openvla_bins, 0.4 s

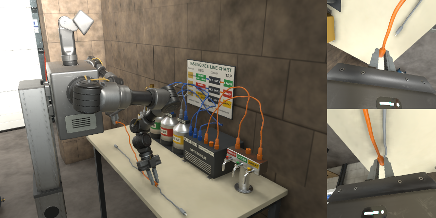R -42 358 1304, 31 95 -5, 81 -24 53, 15. L -323 85 1784, 2 85 52, -65 41 -64, 15. Base. Camera 785, -2 -95 -30

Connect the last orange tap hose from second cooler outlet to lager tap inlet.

173 83 100 169 151 136 14 165 111 110 116 120 95 1 128 128 128
